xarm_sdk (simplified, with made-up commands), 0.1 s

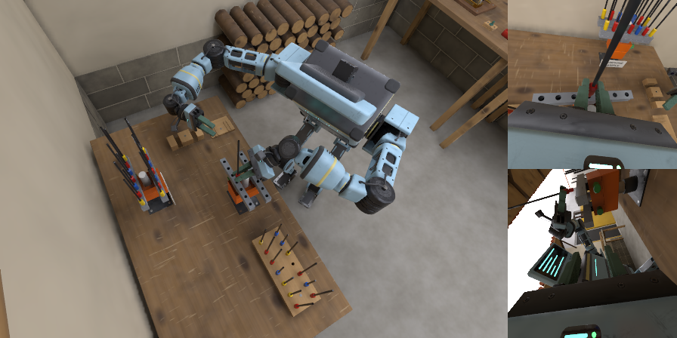R 492 -322 937, -7 100 0, 0 0 -100, 44. L 612 -85 1008, 68 -46 -57, -56 -83 0, 13. Base. Camera 948 181 1876, -40 -25 -88, -63 78 7
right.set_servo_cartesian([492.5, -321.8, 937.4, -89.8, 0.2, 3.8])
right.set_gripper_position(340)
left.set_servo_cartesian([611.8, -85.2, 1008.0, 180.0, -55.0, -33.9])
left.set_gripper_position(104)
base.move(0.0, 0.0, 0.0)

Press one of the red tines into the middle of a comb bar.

right.set_servo_cartesian([492.4, -321.5, 937.7, -89.8, 0.2, 3.8])
left.set_servo_cartesian([612.4, -86.0, 1005.0, 180.0, -55.0, -33.9])
left.set_gripper_position(4)
base.move(0.1, 0.1, 0.0)
